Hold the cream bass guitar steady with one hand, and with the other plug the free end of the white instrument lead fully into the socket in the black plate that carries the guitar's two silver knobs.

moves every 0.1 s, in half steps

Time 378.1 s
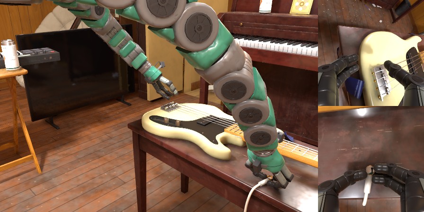C521 R574621417533589531567500426008t500485629i512513630m488508630e510512384 L513602550570571488535451420051t500535646i512467647m488467647e437510520

R495446504 L511520501t500497500i500503500m500503500
R486420514t500510494m500495497 L516528500t500495500i500505500m500505500
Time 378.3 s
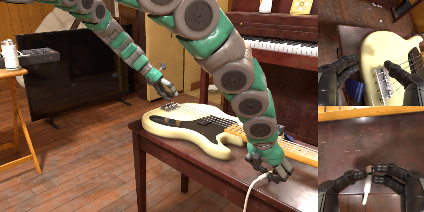C521 R573616417534589531567500426008t500485630i512513630m488508630e510507384 L514604550570571487535451420051t500535646i512467647m488467647e438512520

R472406528t500511494i500491496m500494497 L520530499t500495500
R454410548498502501500t500512492i500489495m500493496 L522532498t500496499i500503499m500503499e511534501
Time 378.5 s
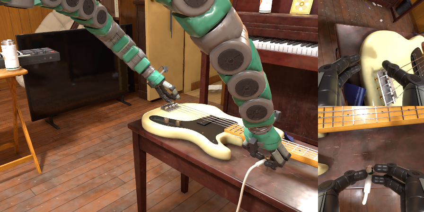C521 R570605421535589531567500426008t500485630i512513630m488508630e509497384 L516608549569571487535451420043t500531646i512471647m488471647e439516519

R437428562498506501500t500513492m500492496 L522530498t500488497i500509498m500509498e508528509
R430444573498506501500i500488494m500491495 L517526499t500499500i500501500m500501500e505522509
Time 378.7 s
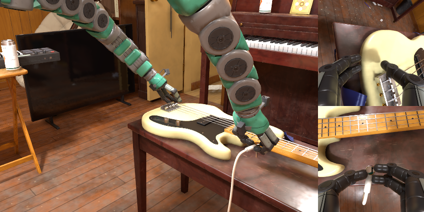C521 R563598428536589530565499424008t500485630i512513630m488508630e505488388 L518611549569571487535451420034t500526644i512474646m488474646e440520520

R422460575500506503500 L514520499t500499501i500502501m500502501e504518505
R423468579500506503500 L512514498t500498502i500503501m500499501e504514502
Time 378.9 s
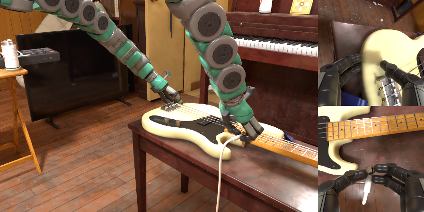C521 R555594435536589529564499423008t500485630i512513630m488507630e501482394 L519613549569571487535451420037t500527645i512474647m488471647e440522521

R420476579500506503500 L512510498
R420484579500506503500 Lt500495500i500506500
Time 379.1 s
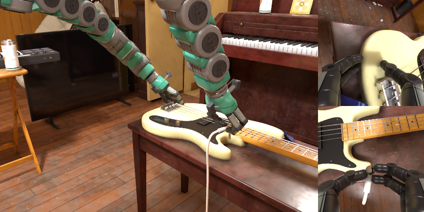C521 R547592443536589528562499421008t500485630i512513630m488507630e495478401 L520613549570570487535451420036t500526646i512477647m488470647e440523521

R418488580500506503500 Lt500493499i500501499m500502499
R418490583501506502500e430488573
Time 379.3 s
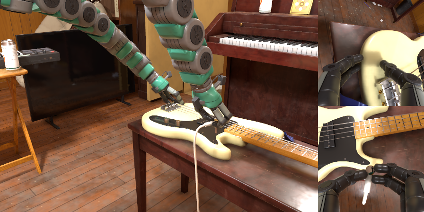C521 R541591449536589527560499420008t500485630i512513630m488507630e488477409 L520613549570570487535451420036t500526646i512477647m488470647e440523521

R419492584501506502500 Li500500499
R410496589501506502500 Lt500493499m500501500
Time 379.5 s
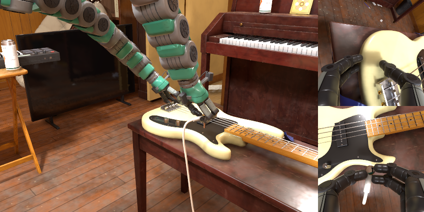C521 R530591460537589526558500419008t500485630i512513630m488507630e481476416 L521613549570570487535451420035t500525646i512476646m488469647e440523521

R413498587500506500500 L502506499i500500501m500501500
R417504579500506500500 Lm500501500
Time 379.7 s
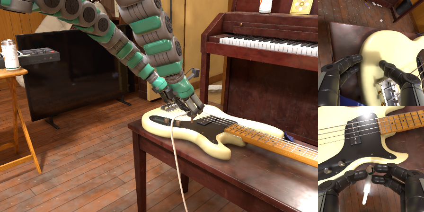C521 R524590466538589526557500418008t500485630i512513630m488507630e472477422 L521613549570570487534450420036t500524646i512475647m488468647e440523521

R415508580501506502500 L502508499t500493499
R418508583501506502500 Li500500499
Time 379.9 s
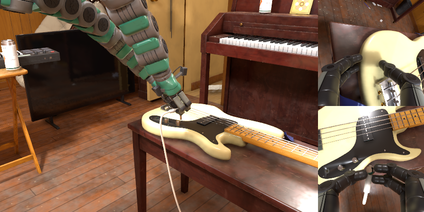C521 R513591477538589525554500416008t500485630i512513630m488507630e464479427 L521613549570570487534450420036t500524646i512475647m488468647e440523521

R417512581500506503500
R417516581500506500500
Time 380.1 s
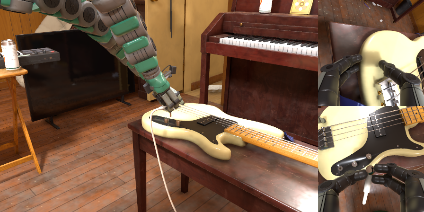C521 R507592483538589524553500415008t500485630i512513630m488507630e459482431 L521613549570570487534450420036t500524646i512474647m488468647e440523521

R417520579500504500500 Lm500501500
R431520570503504500500 Lt500493499
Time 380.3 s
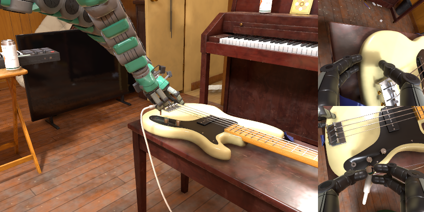C521 R498594491539589523551499414008t500485630i512513630m488507630e454486435 L521613549570570487534450420035t500524646i512474646m488468647e440523521

R442522555501504502500 Lt500493498i500503500m500504499
R459516541t500514491m500492496 Lt500482493i500512497m500513497
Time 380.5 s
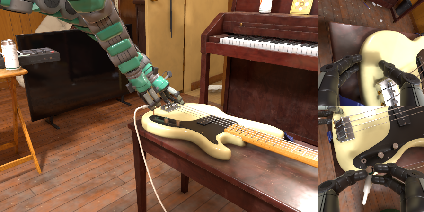C521 R492596497539589522550500413008t500485630i512513630m488507630e451491438 L521613549570570487534450420035t500524646i512474646m488468647e440523521

R472512526 Lt500473488i500520494m500521494
R484508516 Lt500470485i500521492m500523493
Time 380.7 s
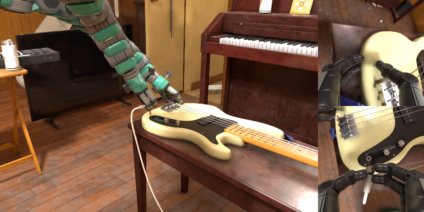C521 R488598501539589522550500413008t500485630i512513631m488507630e449493439 L521612550570570487535451420019t500513642i512480645m488474645e440523522

Lt500477489i500518494m500520494
Lt500487495i500514496m500516496
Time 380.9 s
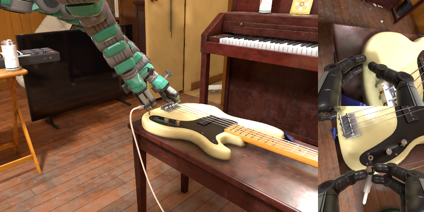C521 R488598501539589522550500413008t500485630i512513631m488507630e449494440 L520612551570570488535451420005t500502636i512483644m488477645e440523522

Lt500498501i500509497m500511497
R500500500 L503510487t500503504i500505499m500507499
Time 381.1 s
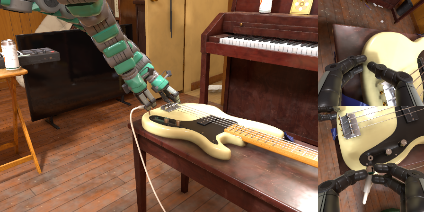C521 R488598501539589522550500413008t500485630i512513631m488507630e449494439 L520612551570570488535451420004t500502637i512484645m488477645e440523522

Lt500507505i500502500m500504500
R505500503 Lt500511506i500499500m500501500
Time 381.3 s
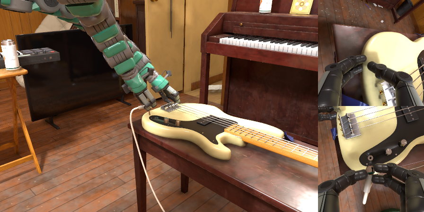C521 R488598501539589523550500413008t500485630i512513631m488507630e449494439 L520612551570570488535451420005t500502638i512483645m488476645e440522522

R515502509 Lt500513506i500498500m500499500
R523506515500500503500 Lt500512506
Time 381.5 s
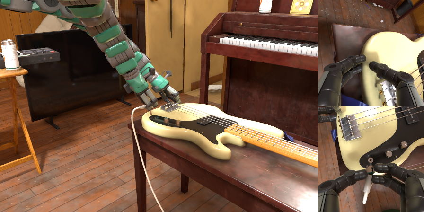C521 R490598502539589523550500413008t500485630i512513631m488507630e450495440 L520612550570570488535451420011t500506639i512482645m488475646e440522522

R530510517499500506500 Lt500507505i500501500m500503500
R527514514499500506500
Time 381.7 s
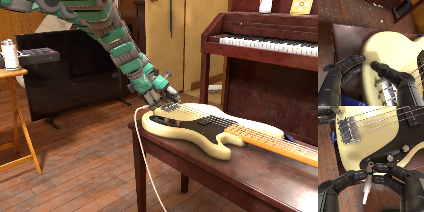C521 R493599504537590522550501413008t500485630i512513631m488507630e453498440 L520612550570570488535451420013t500507640i512481645m488474646e440522522

R519518510501500504500
R509518505
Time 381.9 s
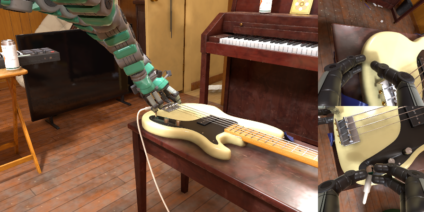C521 R494601505536591522549501413008t500485630i512513631m488507630e456501440 L520612550570570488535451420012t500507641i512482645m488474646e440522522

R505514503501500502500
R501518502
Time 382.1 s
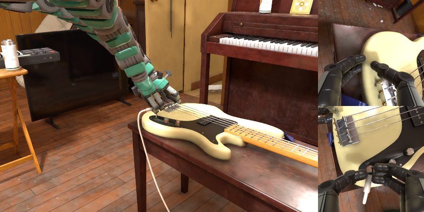C521 R495602505535591522550502413008t500485630i512513631m488507630e456503440 L520612550570570488535451420012t500507641i512482645m488474646e440522522

R500522500
R499526498
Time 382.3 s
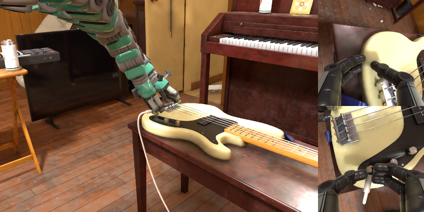C521 R495605505535591522549502413008t500485630i512513631m488507630e457505440 L520612550570570488535451420012t500507641i512482645m488474646e440522522

R500526500
R500524500
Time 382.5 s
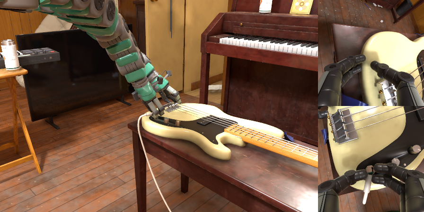C521 R495607505535591522549502413008t500485630i512513631m488507630e457507440 L520612550570570488535451420012t500507641i512482645m488474646e440522522

R500518500
R500514500
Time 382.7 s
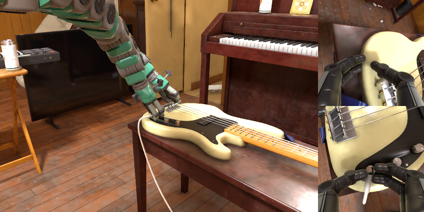C521 R495610505535591522549502413008t500485630i512513631m488507630e457509440 L520612550570570488535451420012t500507641i512482645m488474646e440522522

R500512500
R500510500
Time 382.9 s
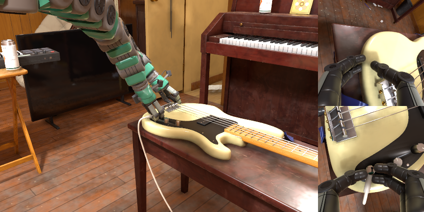C521 R495610505535591522549502413008t500485630i512513631m488508630e457510440 L520612550570570488535451420012t500507641i512482645m488474646e440522522

hold
R500508500500500500500
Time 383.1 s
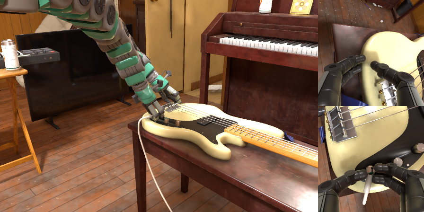C521 R495610505535591523550502413008t500486629i512513630m488508630e457510440 L520612550570570488535451420012t500507641i512482645m488474646e440522522

hold
hold
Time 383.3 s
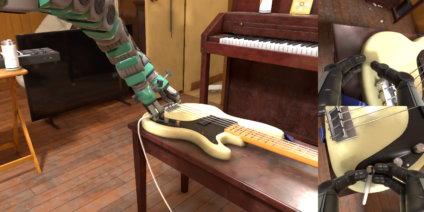C521 R495610505536591523550502413008t500486630i512513630m488508630e457510440 L520612550570570488535451420012t500507641i512482645m488474646e440522522

R500502500
R500498500
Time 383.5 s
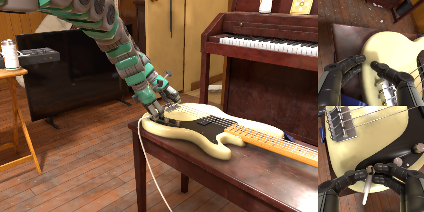C521 R495610505535591523550502413008t500486630i512513631m488508630e457509440 L520612550570570488535451420012t500507641i512482645m488474646e440522522

R500496500
hold
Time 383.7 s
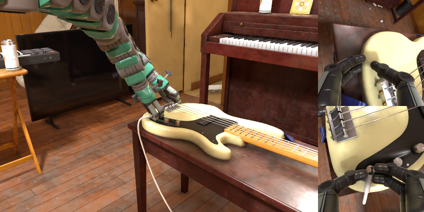C521 R495610505535591522550502413008t500485630i512513631m488507630e457509440 L520612550570570488535451420012t500507641i512482645m488474646e440522522

hold
R502500499t500511493i500490495m500494496 Li500502500
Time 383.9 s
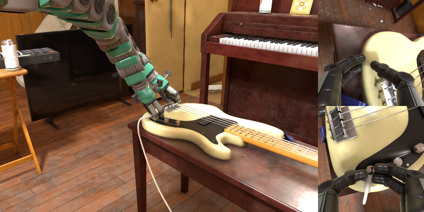C521 R495610505535591522550502413008t500485630i512513631m488507630e457509440 L520612550570570488535451420012t500507641i512482645m488474646e440522522

R502502499t500504498i500497499m500498499 L505510491t500509504i500499501m500502500
R500500500t500499500i500501500m500501500 L505508491t500518504i500492501m500498500
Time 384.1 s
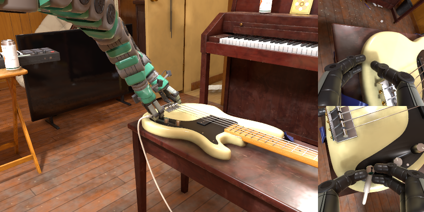C521 R495610505535591523550502413008t500485630i512513631m488508630e457509440 L520612550570570488535451420014t500509642i512481646m488474646e440522522

Rt500498500 Lt500523505i500488501m500496501
R500498500t500498500i500503500m500502500 L504504492t500521503i500488500m500496500
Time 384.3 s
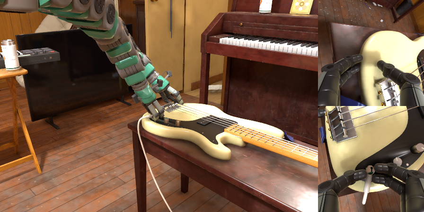C521 R495610505535591522549502413010t500484630i512514631m488508631e457509440 L521613549570570487535451420036t500524645i512474647m488469647e440522521

R502494499t500497500i500503500m500503500 L502498496t500516501i500491500
R500486500t500495500i500506500m500508500 L497488500t500508500i500497500
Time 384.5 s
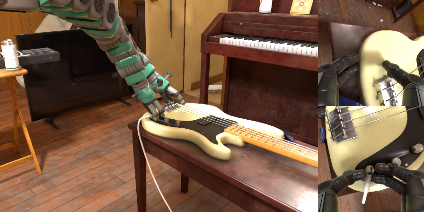C521 R495609505535591522549502413014t500482630i512516631m488510631e457509440 L521612549570571487535451420048t500533646i512469646m488467647e441522521

R500476500t500490500i500508500m500513500 L491480502t500501500
R498460501t500494499i500506500m500511500 L484464503i500501500m500503500
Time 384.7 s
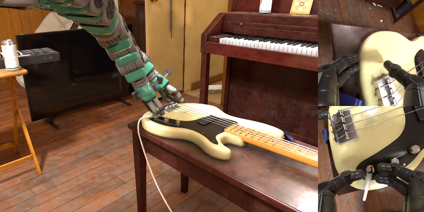C521 R495606505535591523550502413025t500477630i512520631m488517631e457506440 L520610549570570488535451420048t500534645i512469647m488468647e440520521

R496444498t500498499 L478450505t500497500
R488426495 L470434504m500501500
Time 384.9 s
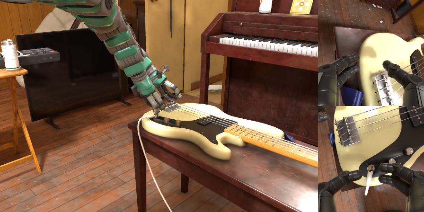C521 R494600505535591523550503413029t500476629i512522631m488521631e456501440 L517604550570570488535451420046t500532646i512469647m488469647e439514522

R483412488 L468420505
R471410480 L465414505
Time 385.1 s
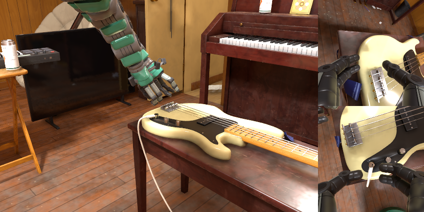C521 R493593504536591523550503413028t500476629i512522631m488522631e454492439 L514598550570570488535451420046t500532646i512469647m488470647e437504524

R464414478 L468412505
R460434473 L476424502
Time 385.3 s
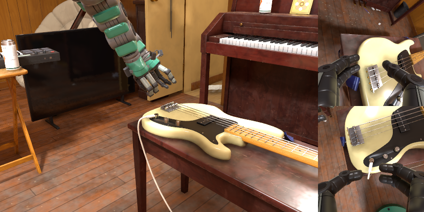C521 R488582501536590524550503413028t500477629i512522631m488522631e449482437 L510587551570570488535451420045t500532646i512469647m488470647e433495525

R464452478 L483440501
R479474487 L490464503
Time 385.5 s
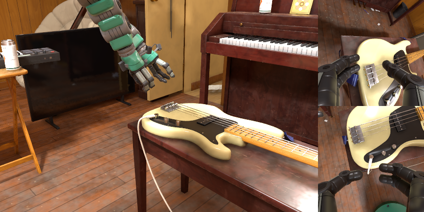C521 R486578499536590523550503413028t500477629i512522631m488522631e444475436 L509583551570570488535451420045t500532646i512469647m488470647e431488526

R491494495
hold
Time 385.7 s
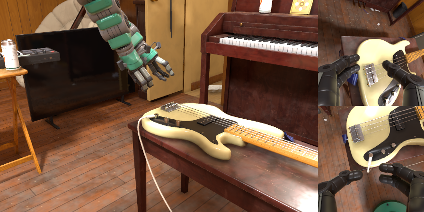C521 R485577499535591523549502413028t500477629i512522631m488522631e443474436 L509581551570570488535451420045t500532646i512469647m488470647e430487526

hold
hold
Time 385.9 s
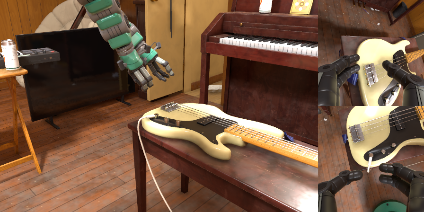C521 R485577499535591523549502413028t500477629i512522631m488522631e443474436 L509581551570571488535451420045t500532646i512469647m488470647e430487526

hold
hold
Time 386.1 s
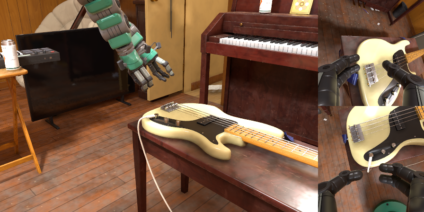C521 R485577499535591522549502413028t500477629i512522631m488522631e443474436 L509581551570571488535451420045t500532646i512469647m488470647e430487526

hold
hold
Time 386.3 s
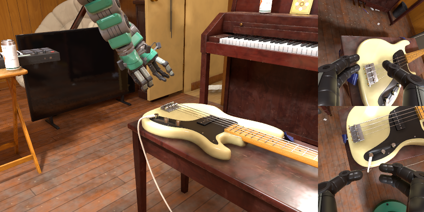C521 R485577499535591522549502413028t500477629i512522631m488522631e443474436 L509581551570571487535451420045t500532646i512469647m488470647e430487526

hold
hold
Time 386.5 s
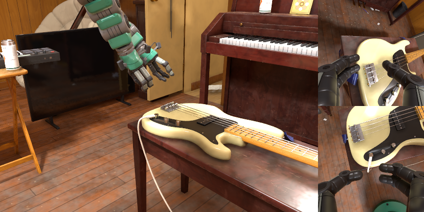C521 R485577499535591522549502413028t500477629i512522631m488522631e443474436 L509581551570571487535451420045t500532646i512469647m488470647e430487526

hold
hold
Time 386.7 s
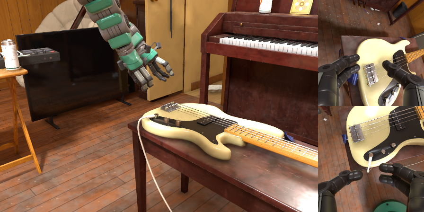C521 R485577499535591522549502413028t500477629i512522631m488522631e443474436 L509581551570571487535451420045t500532646i512469647m488470647e430487526

hold
hold
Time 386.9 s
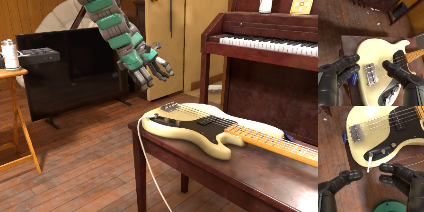C521 R485577499535591522549502413028t500477629i512522631m488522631e443474436 L509581551570571487535451420045t500532646i512469647m488470647e430487526

hold
hold
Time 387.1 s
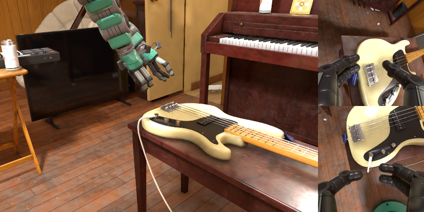C521 R485577499535591522549502413028t500477629i512522631m488522631e443474436 L509581551570571487535451420045t500532646i512469647m488470647e430487526

done
